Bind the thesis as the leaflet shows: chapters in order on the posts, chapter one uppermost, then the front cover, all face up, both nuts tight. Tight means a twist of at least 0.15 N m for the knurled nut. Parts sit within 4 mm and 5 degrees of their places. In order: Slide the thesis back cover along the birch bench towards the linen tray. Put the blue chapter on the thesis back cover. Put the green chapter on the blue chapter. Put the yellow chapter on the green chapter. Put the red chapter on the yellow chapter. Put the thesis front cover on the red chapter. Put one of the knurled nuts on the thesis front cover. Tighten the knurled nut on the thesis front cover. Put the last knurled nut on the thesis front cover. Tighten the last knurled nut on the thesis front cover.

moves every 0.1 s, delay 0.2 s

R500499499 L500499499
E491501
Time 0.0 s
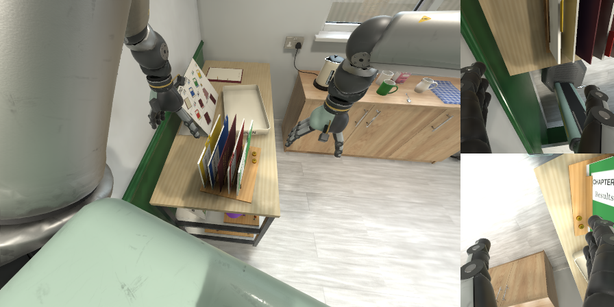C553 R567611341500600500408500540126t500425645i523574647m500574647r477574647e601516277 L457603355500600500591500459126t500576645i523426647m500426647r477426647e487485298 E524553

E468503
E435507
E403510
E378513
E366514
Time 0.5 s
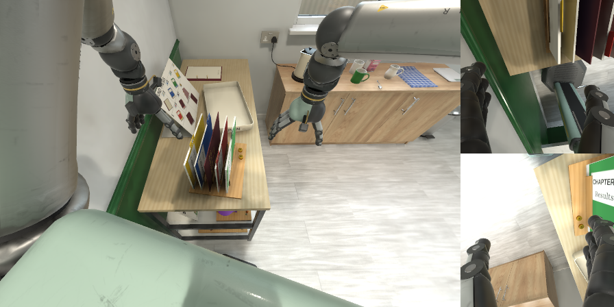C554 R541610353500600500402500519126t500425645i523574647m500574647r477574647e588515299 L431603342500600500598500481126t500576645i523426647m500426647r477426647e473485293 E511554

E368513
E384512
E414509
E449505
hold
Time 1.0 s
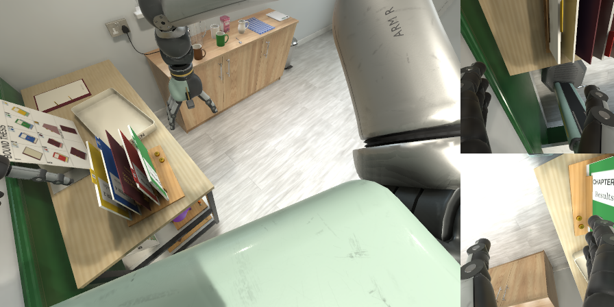C558 R464609354500600500409500458126t500425645i523574647m500574647r477574647e534514338 L381602281500600500591500541126t500576645i523426647m500426647r477426647e443483266 E476558

hold
hold
hold
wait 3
Le494496493
Le490491485
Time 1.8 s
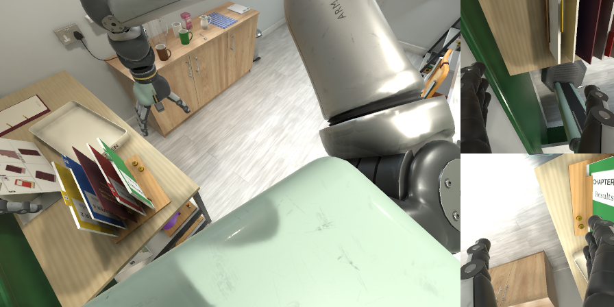C558 R449609348500600500415500447126t500425645i523574647m500574647r477574647e521514341 L376602266500600500585500552126t500576645i523426647m500426647r477426647e439483258 E468558

Le491491485
hold
hold
hold
hold
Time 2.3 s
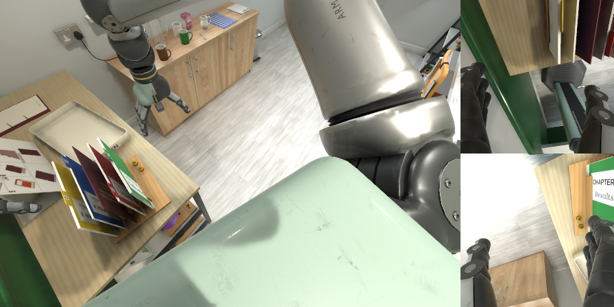C558 R449609348500600500415500447126t500425645i523574647m500574647r477574647e521514341 L376602266500600500585500552126t500576645i523426647m500426647r477426647e437480253 E468558

B502493505
B506481515
R503500500 B510467526
B513457535
B516449541
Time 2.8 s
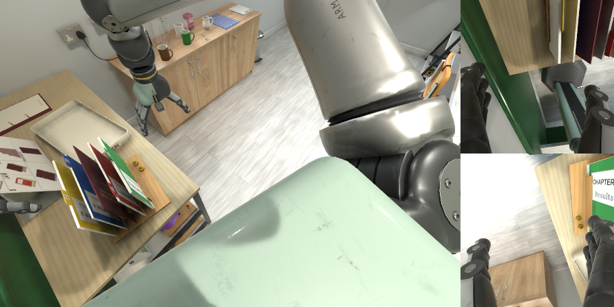C558 R450609349500600500415500447126t500425645i523574647m500574647r477574647e523514345 L376602267500600501585499553126t500576645i523426647m500426647r477426647e440480256 E468558

B518445544
B517446542
B515452539
B513460533
B509472523
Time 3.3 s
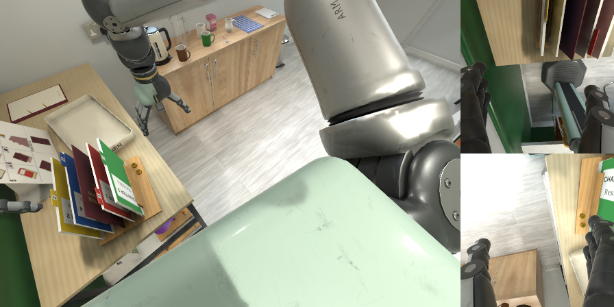C559 R449609348500600499415500447126t500425645i523574647m500574647r477574647e520514342 L375601266500600500585500552126t500576645i523426647m500426647r477426647e437480253 E468558

B504486512
B501495505
B500497503
B500494506
B501489510
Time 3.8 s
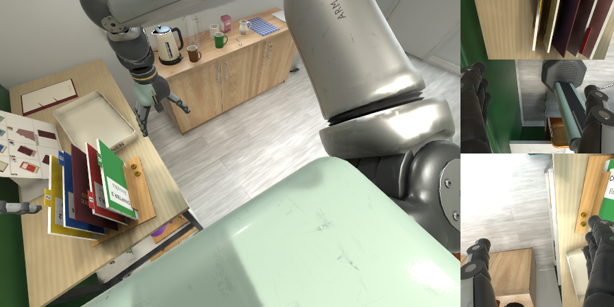C559 R449609347500600499415500447126t500425645i523574647m500574647r477574647e520514340 L375601265500600500585500553126t500576645i523426647m500426647r477426647e436480252 E468558

B502485514
B503481518
B503478522
B503475525
B504472528
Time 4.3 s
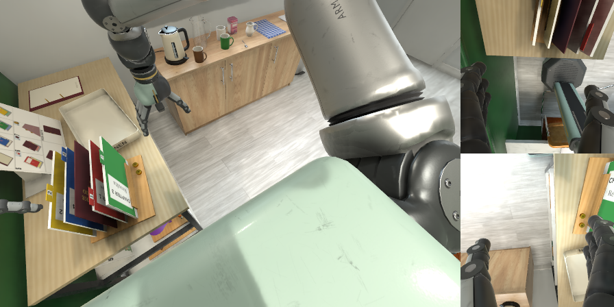C558 R449609348500600500415500447126t500425645i523574647m500574647r477574647e521514342 L376602266500600500585500552126t500576645i523426647m500426647r477426647e438480253 E468558

B505469531
B505466534
B505462537
B506459540
B507456543
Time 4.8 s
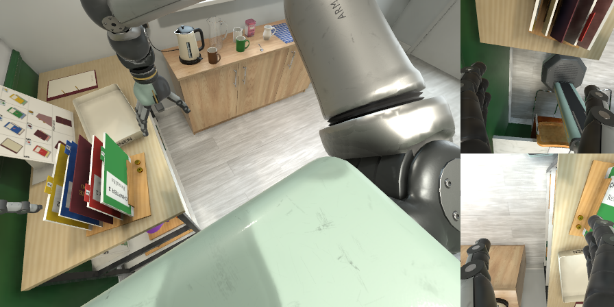C558 R449609348500600500415500447126t500425645i523574647m500574647r477574647e521514343 L376602266500600500585500552126t500576645i523426647m500426647r477426647e439480254 E468558

B508453547
B508451550
B508449551
B509446553
L502499499 B510443556
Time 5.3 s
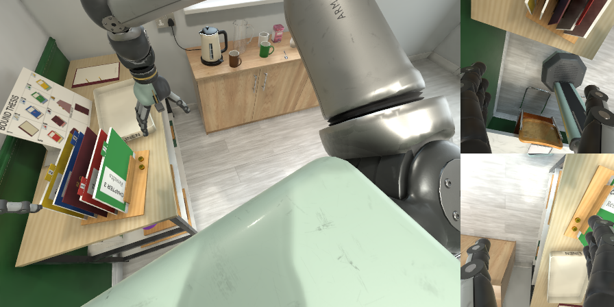C558 R449609348500600500415500447126t500425645i523574647m500574647r477574647e521514343 L376602266500600500585500552126t500576645i523426647m500426647r477426647e439480253 E468558

B510440560
B510439561
B511437562
B512435564
B512435566
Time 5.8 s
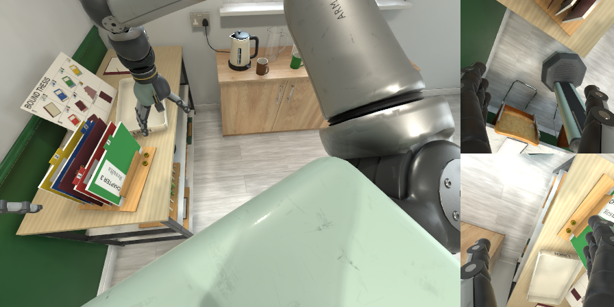C558 R449609348500600500415500447126t500425645i523574647m500574647r477574647e520514344 L376602266500600500585500552126t500576645i523426647m500426647r477426647e439480254 E468558

B512433568
B512430570
B512429570
B513428571
B513427572
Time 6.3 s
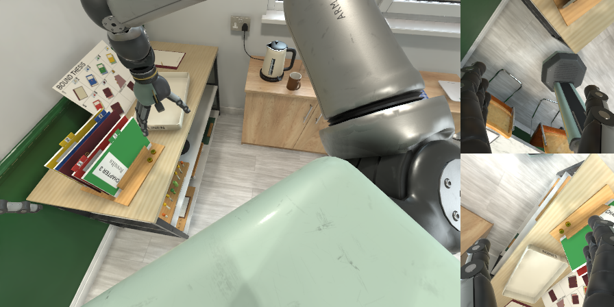C558 R449609348500600500415500447126t500425645i523574647m500574647r477574647e521514344 L376602266500600500585500552126t500576645i523426647m500426647r477426647e439480254 E468558

B513428572
B514427574
B514426574
B513427573
B514425575
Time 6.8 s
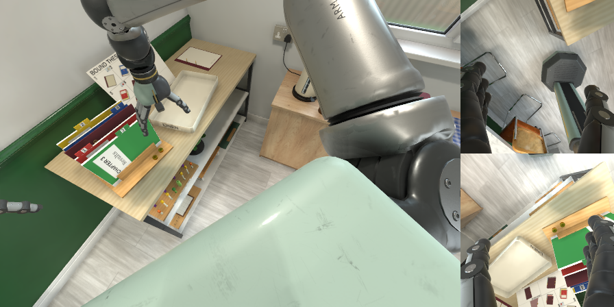C558 R449609348500600500415500447126t500425645i523574647m500574647r477574647e520514344 L376602266500600500585500553126t500576645i523426647m500426647r477426647e439480254 E468558

B514425575
B513427572
B513427573
B513428572
B513429571
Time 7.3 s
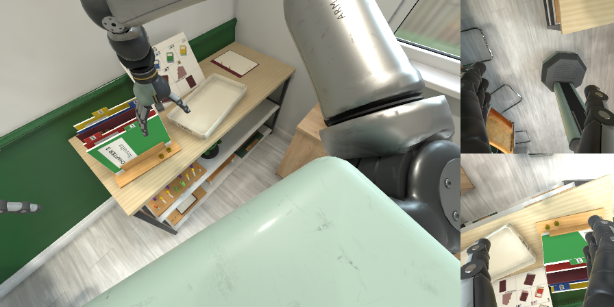C558 R449609348500600500415500447126t500425645i523574647m500574647r477574647e520514344 L376602266500600500585500552126t500576645i523426647m500426647r477426647e439480254 E468558

B513430570
B513431569
B512432568
B512433567
B511436564
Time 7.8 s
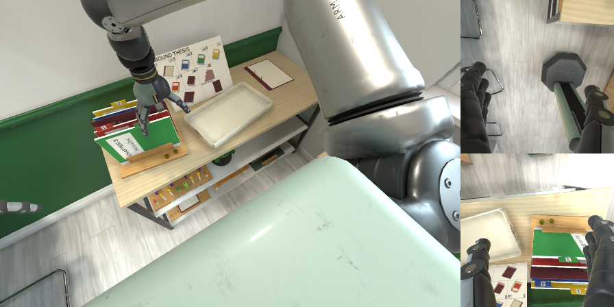C558 R449609348500600500415500447126t500425645i523574647m500574647r477574647e520514344 L376602266500600500585500552126t500576645i523426647m500426647r477426647e439480254 E468558

B511437562
B510439560
B510441559
B509444556
B509446554
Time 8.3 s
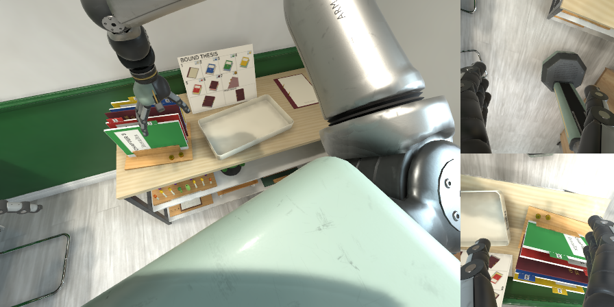C558 R449609348500600500415500447126t500425645i523574647m500574647r477574647e520514341 L376602266500600500585500553126t500576645i523426647m500426647r477426647e437480253 E468558

B509448552
B508452548
B507454545
B507457543
B506459541
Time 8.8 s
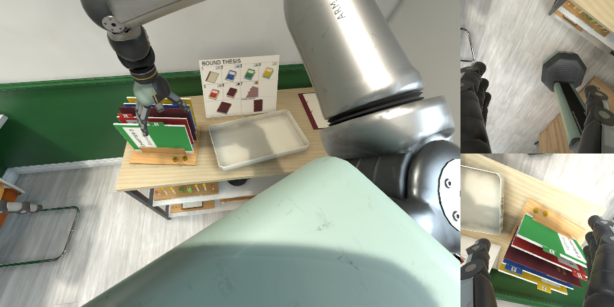C558 R449609348500600500415500447126t500425645i523574647m500574647r477574647e520514341 L376602266500600500585500552126t500576645i523426647m500426647r477426647e436480253 E468558

B505463537
B505466534
B505469531
B504472528
B503476524
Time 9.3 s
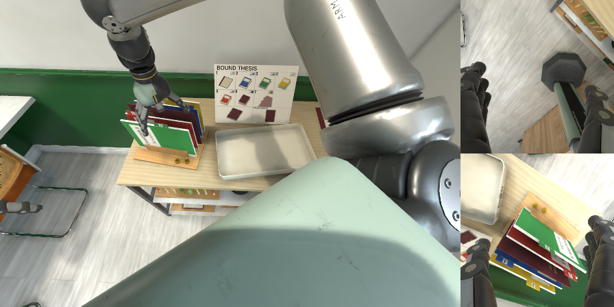C558 R449609348500600500415500447126t500425645i523574647m500574647r477574647e520514342 L376602266500600500585500552126t500576645i523426647m500426647r477426647e438480253 E468558

B503479521
B502483517
B502486513
B501489510
B501493507
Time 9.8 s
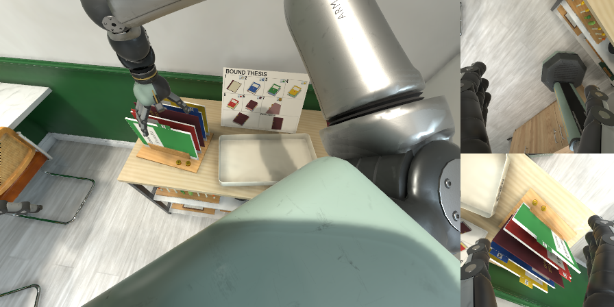C558 R449609348500600500415500447126t500425645i523574647m500574647r477574647e521514341 L376602266500600500585500552126t500576645i523426647m500426647r477426647e437480253 E468558

hold
hold
hold
hold
hold
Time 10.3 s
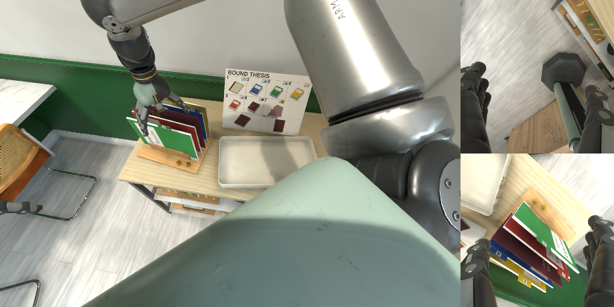C558 R449609348500600500415500447126t500425645i523574647m500574647r477574647e521514341 L376602266500600500585500552126t500576645i523426647m500426647r477426647e437480253 E468558

hold
R510502501500498500500t500502500i500498500m500498500r500498500 L500499499
R521506503500495500500t500506500i500494500m500494500r500494500 L498500497e499505507
R537511507500492500500t500509500i500491500m500491500r500491500 L498500495e499507510
R551515510500488500500t500510500i500490500m500490500r500490500 L497500495e497506508
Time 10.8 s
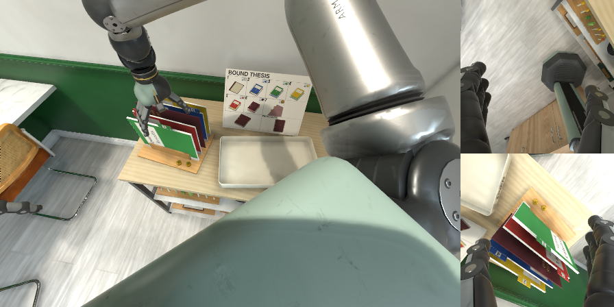C558 R452610349500600500417500445126t500426645i523572647m500572647r477572647e525514343 L375602266500600500585500553126t500576645i523426647m500426647r477426647e437481254 E468558

R559517511500486500500t500509500i500490500m500490500r500490500 L495500493e493504504
R562518511500486500500t500508499i500490499m500490499r500490499 L493500491
R562519511500486500500t500506499i500490499m500490499r500490499 L490500490
R561519511500485500500t500506500i500489500m500489500r500489500e555519506 L489501489
R562519511500485500500t500507500i500489500m500489500r500489500 L487502487
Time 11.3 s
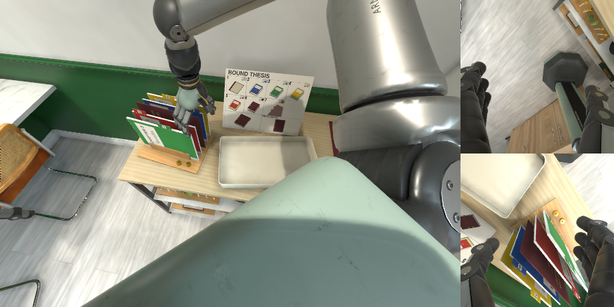C558 R481619355500600500432500427099t500440645i523556647m500556647r477556647e552517348 L372602262500600500585500552126t500576645i523426647m500426647r477426647e434482255 E468558

R563520511500486500500t500508499i500489500m500489500r500489500 L486502487
R561519511500486499500t500509500i500489500m500489500r500489500e552523493 L486502486
R561519511500485499500t500509500i500489500m500489500r500489500e551526490 L486502485e486507503
R561519511500485500500t500510500i500489500m500489500r500489500 L485502484e486510507
R561519510500485500500t500510500i500495500m500495500r500495500e548527481 L483502484e484509504
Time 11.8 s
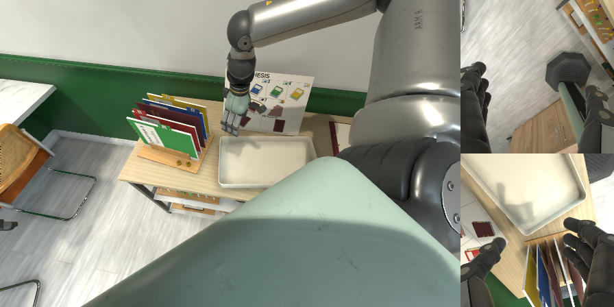C558 R514630362499600500455500411073t500449645i523539646m500539646r477539646e584530345 L364603255500600500585500552126t500576645i523426647m500426647r477426647e426484255 E468558

R561519510500486499500t500510500i500496500m500496500r500496500e545530478 L483503484
R561519511500486499500t500510500e540531476 L482503483
R560518511501485500500t500502500e536528473 L482503483
R560518511501485500500t500510498i500493499m500493499r500493499e533526473 L482502483
R560519510501485500500t500502500i500499500m500499500r500499500e525523474 L483502483
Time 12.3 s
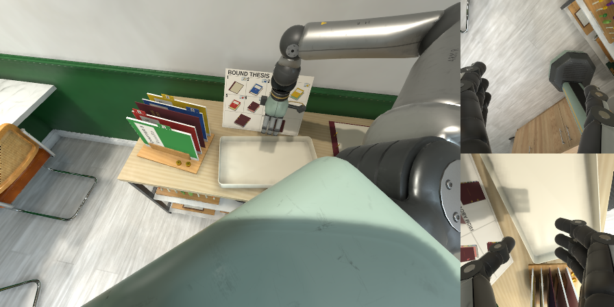C558 R548641369499600499481499402051t500463645i523531647m500531647r477531647e610546331 L355605247500600500585500552126t500576645i523426647m500426647r477426647e417487254 E468558

R561519511501485499500t500502500 L483503483
R560518511501485499500t500501500 L484503485
R560518511500485500500t500502500i500502500m500502500r500502500 L484502486
R560518512501485500500 L485502486
R560518512501485499500 L486502486
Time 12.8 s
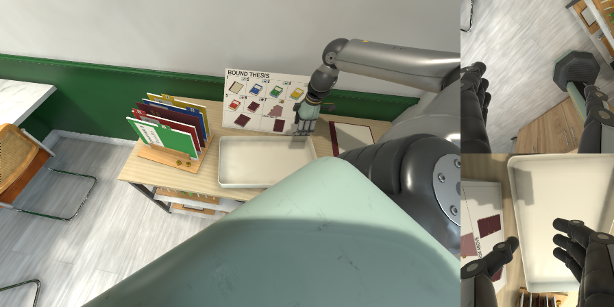C558 R582652376500600499509499400046t500466645i523530646m500530646r477530646e621556319 L345606239500600500585500552126t500576645i523426647m500426647r477426647e408490250 E468558

R561518511501485499500 L487502486
R561518511501485500500 L487502488
R560518512501485500500 L488502489
R559517512502486499500 L490501490e490502492
R558517511502486499500 L492502491
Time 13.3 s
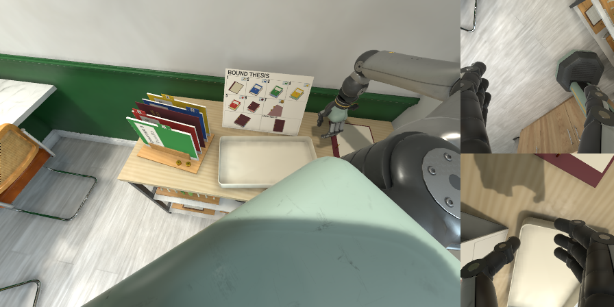C558 R613662382499600499534499406046t500468645i523531646m500531646r477531646e622557318 L339607233500600500585500552126t500576645i523426647m500426647r477426647e402492248 E468558

R553515510501487500500e477513527 L493501493
R540511508501490499500e479518521 L495501495
R527508505501493499500e484518514 L497500496
R513504501
R504500499500499500500
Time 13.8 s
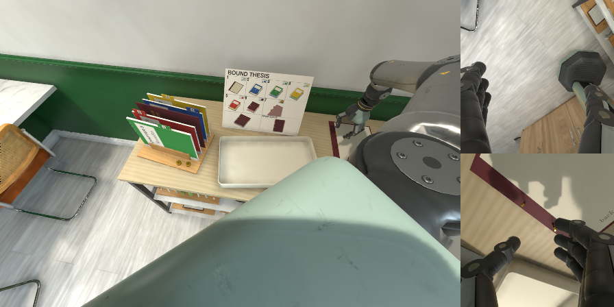C558 R641671388500600500555500417046t500468645i523531646m500531646r477531646e612561329 L335609229500600500585500552126t500576645i523426647m500426647r477426647e398493245 E468558

hold
hold
hold
R499499499
R498498499 L499500498
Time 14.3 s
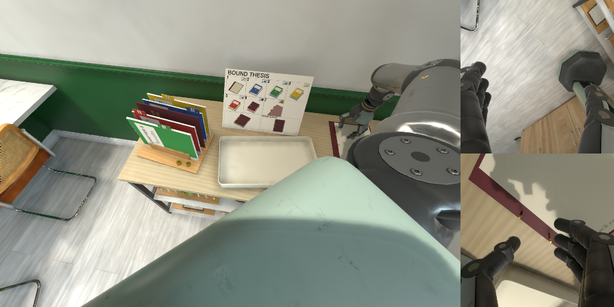C558 R645672389499600499558500418046t500468645i523531646m500531646r477531646e610563331 L334608229500600500585500552126t500576645i523426647m500426647r477426647e398493244 E468558

R498498498
hold
hold
hold
R500509499
R500521500
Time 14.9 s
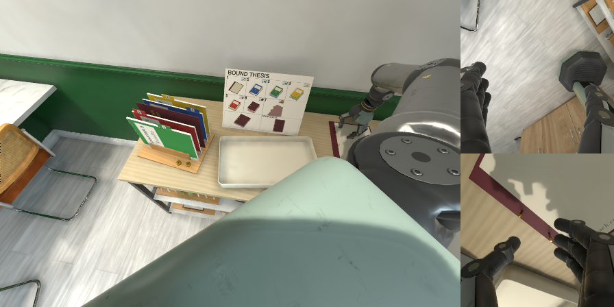C558 R645672389500600500558500418046t500468645i523531646m500531646r477531646e610563330 L334608229500600500585500552126t500576645i523426647m500426647r477426647e398493244 E468558

R500527500
R500528500
R500525499
R500521498501502499500
R500514498501507499500
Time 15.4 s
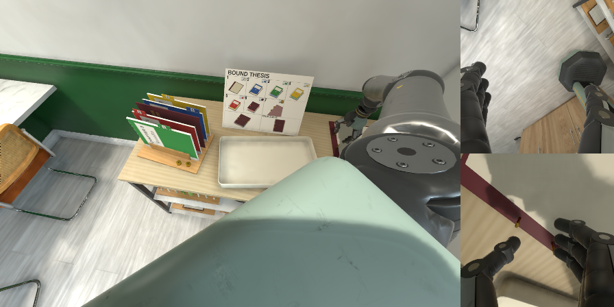C558 R645685389499600499558500418046t500468645i523531646m500531646r477531646e603575333 L334608229500600500585500552126t500576645i523426647m500426647r477426647e398493244 E468558

R499506498501512500500
R500501497500515500500
R500499496500517500500
R500499491500517500500
R501499486500517500500
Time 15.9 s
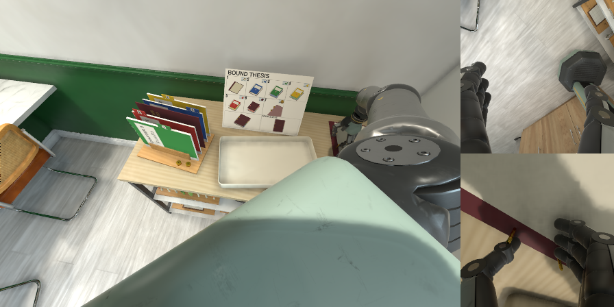C558 R645691389500600500544500410046t500468645i523531646m500531646r477531646e601580333 L334608229500600500585500552126t500576645i523426647m500426647r477426647e398493244 E468558

R500499481500518500500
R500499478500518500500
R501499477500518500500r500499500
R501499477500518500500
R502499477500518500500
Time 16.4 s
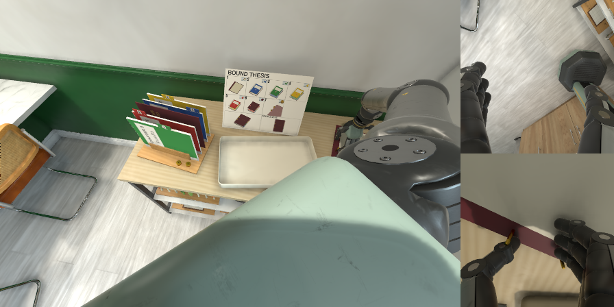C558 R645691381500600500509500400046t500467645i523531646m500531646r477531646e612571327 L334608229500600500585500552126t500576645i523426647m500426647r477426647e398493244 E468558

R503499477500517500500
R504499476500517501500
R504499474500518501500t500501500
R505499473500518500500
R505499474500517500500
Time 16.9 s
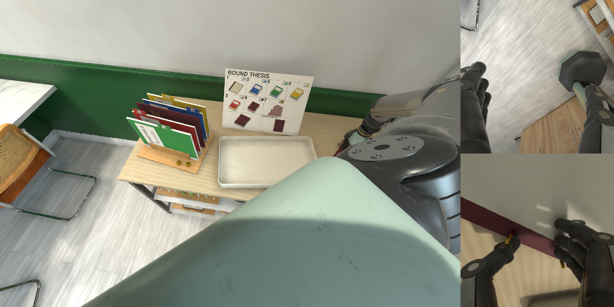C558 R647690370500600500479500402046t500467645i523531646m500531646r477530646e618564321 L334608229500600500585500552126t500576645i523426647m500426647r477426647e398493244 E468558

R505499477500515500500r500500501
R504499482500512500500
R502499490
R500500497500502501500
R500500499t500501501
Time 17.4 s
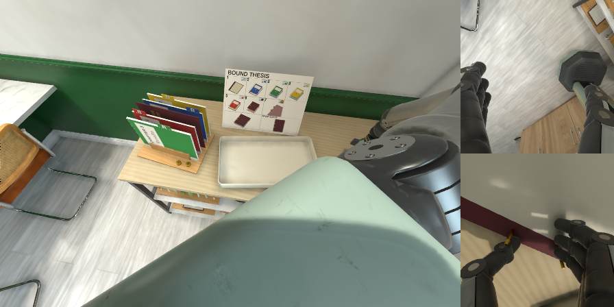C558 R650690357500600500451500413045t500468645i523531646m500531646r477531647e623557316 L334608229500600500585500552126t500576645i523426647m500426647r477426647e398493245 E468558

hold
Rt500502500i500499500m500499500r500497499
R500498499500496499500t500505499i500495500m500495500r500493499
R500496499500492500500t500508499i500492500m500492500r500490499
R499491499500488500500t500511500i500489500m500489500r500489500
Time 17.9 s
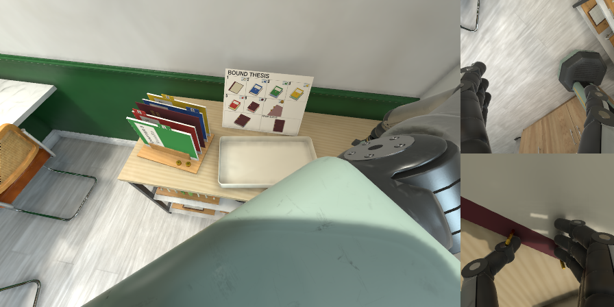C558 R650690357499600500450500413045t500468645i523531646m500531646r477530647e623558316 L334608229500600500585500552126t500576645i523426647m500426647r477426647e398493245 E468558

R498486499500487500500t500507500i500490500m500490500r500495500
R491477499500491500500t500505500i500495500m500495500r500495500
R480470500500495500500t500501500i500500499m500500499r500499500
R462472502500497500500t500511497i500496499m500496499r500494499e508479485
R444477503500496500500t500501500i500499500m500499500r500499500
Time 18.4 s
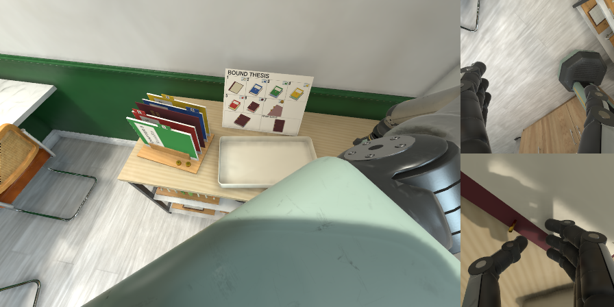C558 R647683357500600500468500405022t500479645i523518646m500518646r477518646e625549312 L334608229500600500585500552126t500576645i523426647m500426647r477426647e398493244 E468558

R437480504500496500500t500504499i500499500m500499500r500498499
R436481504499496500500t500511496i500495499m500495499r500494498
R436481505499496501500t500500501i500500501m500500501r500500501
R434481505500496501500t500496502r500502501
R435481504500496500500i500502501m500502501
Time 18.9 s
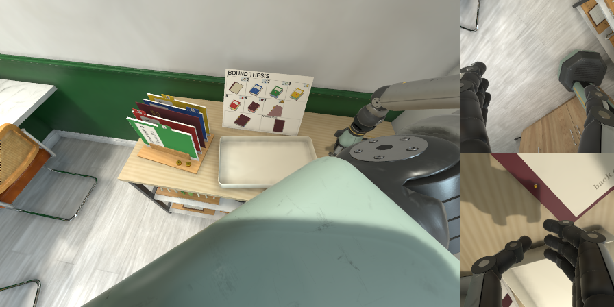C558 R616671360500600500475500403010t500487642i523515646m500515646r477513645e627545309 L334608229500600500585500552126t500576645i523426647m500426647r477426647e398493245 E468558

R436481504500496500500
R435481504499496500500r500501500
R436482504499496500500
R435482504500496500500
R435481504500496500500
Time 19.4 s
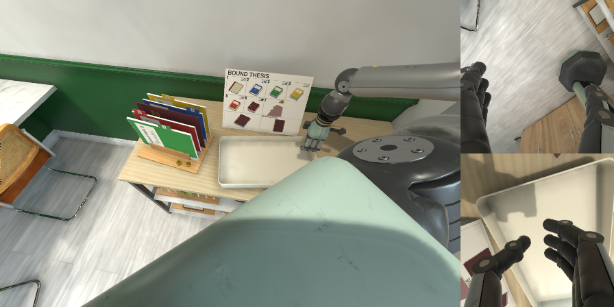C558 R583661362500600500482500402017t500482645i523517647m500517647r477516646e624550315 L334608229500600500585500552126t500576645i523426647m500426647r477426647e398493245 E468558

R436481504499496500500
R437481504499496500500e463521537
R445484504500497500500e462507535
R453485504500498500500e467495529
R456486502500497500500e464490528
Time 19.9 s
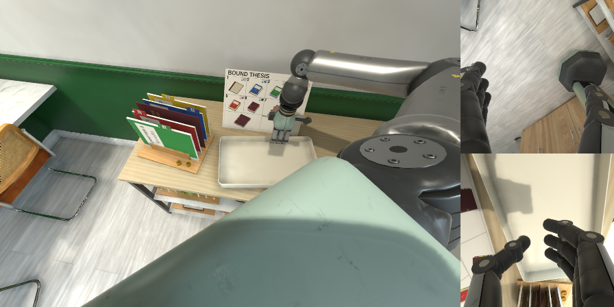C558 R545650365500600500491500400018t500481645i523517647m500517647r477517646e606562335 L334608229500600500585500552126t500576645i523426647m500426647r477426647e398493244 E468558

R449484503500496500500e456485530
R440482504500496500500e448479530
R435481505500497500500e440472529
R435481504500496500500e438466523
R436480504500496500500e434461515
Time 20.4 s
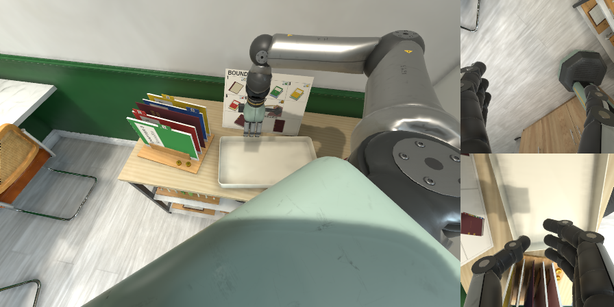C558 R516643367500600499497499400018t500481645i523517647m500517647r477517646e580553350 L334609229500600500585500552126t500576645i523426647m500426647r477426647e398494244 E468558

R437480504501496500500e433461508
R437479505501496501500e432463500
R436479505500496501500e433475496
R438482503500495500500e437491493
R437484499500494501500e436496489
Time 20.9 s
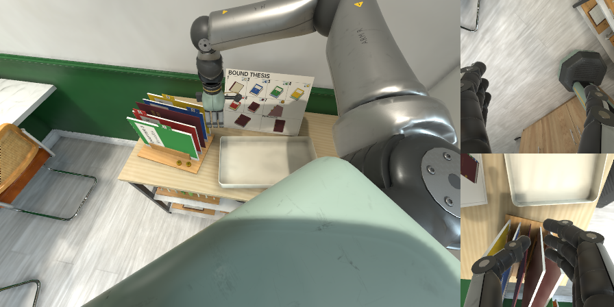C558 R480632370500600500504500400018t500481645i523517647m500517647r477517646e544533353 L335608228500600500585500552126t500576645i523426647m500426647r477426647e399493244 E468558

R438491490500491501500e437499484
R439497482501488501500
R439501476501485500500
R442501476501485500500
R453501479501488501500
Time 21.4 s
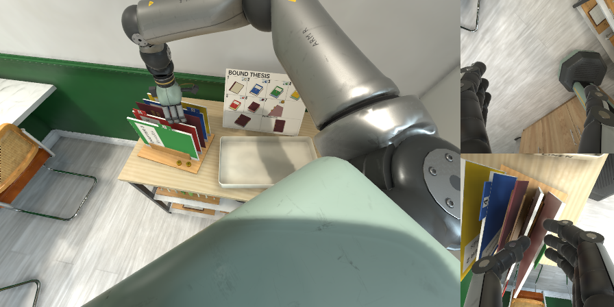C558 R445627365500600499521499402018t500481645i523517647m500517647r477517646e510533343 L335609228500600500585500552126t500576645i523426647m500426647r477426647e399493244 E468558

R468501485500492501500
R484500493500495501500 L503498500
hold
hold
hold
